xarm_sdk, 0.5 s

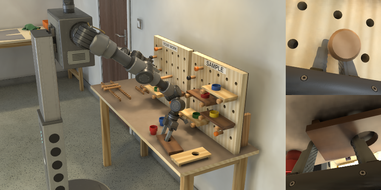R 490 -318 21, -37 4 -93, -9 -100 0, 59. L 688 218 243, 80 5 -60, -6 100 0, 18. Base. Camera -371 -2042 1076, 36 85 -38, 92 -39 -1
right.set_servo_cartesian([489.9, -318.1, 20.9, -180.0, 22.1, -5.4])
right.set_gripper_position(457)
left.set_servo_cartesian([688.5, 217.6, 243.4, -179.9, 53.4, -176.6])
left.set_gripper_position(138)
base.move(0.0, 0.0, 0.0)

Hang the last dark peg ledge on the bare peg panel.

right.set_servo_cartesian([490.1, -318.1, 20.4, -179.8, 22.1, -5.3])
right.set_gripper_position(339)
left.set_servo_cartesian([688.7, 217.6, 244.2, -179.9, 53.3, -176.7])
left.set_gripper_position(262)
base.move(-0.2, 0.0, 0.0)
